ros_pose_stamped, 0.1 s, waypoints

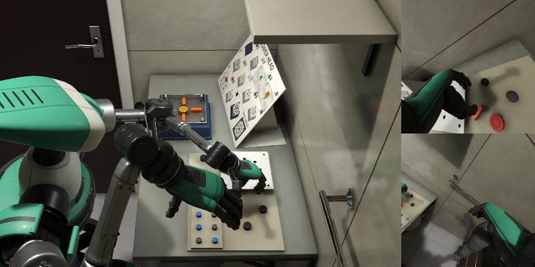R 439 -272 484, 0 0 -100, 100 0 0, 96, tips 15 -12 123, 21 106 124, 4 106 125, -13 107 122, -28 104 102. L 593 115 65, 2 1 -100, -94 -34 -2, 48, tips 15 -15 124, 24 -79 126, 6 -78 125, -10 -40 66, -21 -39 59. Base. Camera 427 -762 1154, 1 72 -69, 100 -1 1
right_pose: {position: {x: 0.4392, y: -0.2717, z: 0.4843}, orientation: {x: -0.707, y: -0.708, z: 0.001, w: 0.002}}
right_gripper: {position: 0.0960}
right_thumb: {thumb_x: 0.0149, thumb_y: -0.0120, thumb_z: 0.1231}
right_index: {index_x: 0.0211, index_y: 0.1056, index_z: 0.1242}
right_middle: {middle_x: 0.0039, middle_y: 0.1063, middle_z: 0.1253}
right_ring: {ring_x: -0.0125, ring_y: 0.1067, ring_z: 0.1216}
right_little: {little_x: -0.0282, little_y: 0.1044, little_z: 0.1022}
left_pose: {position: {x: 0.5934, y: 0.1147, z: 0.0646}, orientation: {x: -0.818, y: 0.575, z: -0.004, w: 0.009}}
left_gripper: {position: 0.0480}
left_thumb: {thumb_x: 0.0149, thumb_y: -0.0154, thumb_z: 0.1244}
left_index: {index_x: 0.0240, index_y: -0.0786, index_z: 0.1255}
left_middle: {middle_x: 0.0062, middle_y: -0.0783, middle_z: 0.1253}
left_ring: {ring_x: -0.0098, ring_y: -0.0403, ring_z: 0.0660}
left_little: {little_x: -0.0211, little_y: -0.0389, little_z: 0.0594}
base: {forward: 0.0000, left: 0.0000, turn_left: 0.000}

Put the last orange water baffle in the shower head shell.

right_pose: {position: {x: 0.4388, y: -0.2719, z: 0.4846}, orientation: {x: -0.707, y: -0.707, z: 0.000, w: 0.001}}
left_pose: {position: {x: 0.5701, y: 0.1142, z: 0.0639}, orientation: {x: -0.891, y: 0.453, z: 0.000, w: 0.011}}
left_gripper: {position: 0.0484}
left_thumb: {thumb_x: 0.0150, thumb_y: -0.0147, thumb_z: 0.1244}
left_index: {index_x: 0.0240, index_y: -0.0789, index_z: 0.1255}
left_middle: {middle_x: 0.0062, middle_y: -0.0783, middle_z: 0.1252}
left_ring: {ring_x: -0.0099, ring_y: -0.0406, ring_z: 0.0656}
left_little: {little_x: -0.0210, little_y: -0.0395, little_z: 0.0586}
base: {forward: 0.0001, left: 0.0002, turn_left: 0.000}
